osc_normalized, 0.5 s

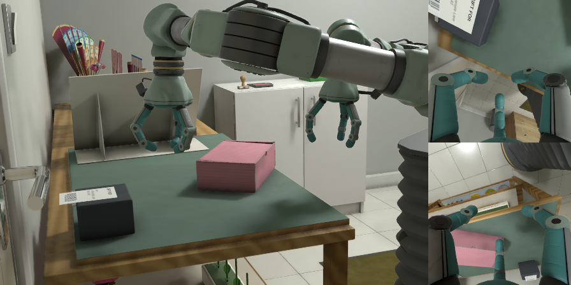R 446 -23 140, 5 11 -99, -22 97 10, 87, tips 0 -52 147, 45 25 146, -45 26 147. L 560 413 184, 1 8 -100, 42 -91 -7, 44, tips 0 30 133, 26 -15 132, -26 -15 132. Base. Camera -222 1106 439, 67 -71 -23, -73 -68 -4

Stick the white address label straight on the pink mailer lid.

[-0.005, 0.023, 0.003, -0.006, -0.001, 0.000, -0.23, 0.000, 0.000, 0.000, 0.000, 0.000, 0.000, 0.000, 0.000, 0.000, -0.006, 0.024, -0.008, -0.007, -0.004, 0.000, 0.38, 0.000, 0.000, 0.000, 0.000, 0.000, 0.000, 0.000, 0.000, 0.000, -0.190, 0.441, -0.141]
